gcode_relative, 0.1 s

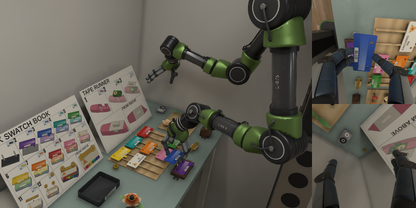R 616 -268 1032, 43 -4 -90, 53 82 22, 126, tips 0 -75 146, 12 74 147, -12 74 147. L 342 124 907, 1 0 -100, 100 -3 1, 41, tips 0 28 145, 12 -30 146, -12 -31 146. Base. Camera -7 1119 1675, 37 -81 -46, -88 -46 9

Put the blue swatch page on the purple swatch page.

T2 G91 G1 X-11.8 Y-5.5 Z0.8 A0.2 B0.2 C0.1 S26.4
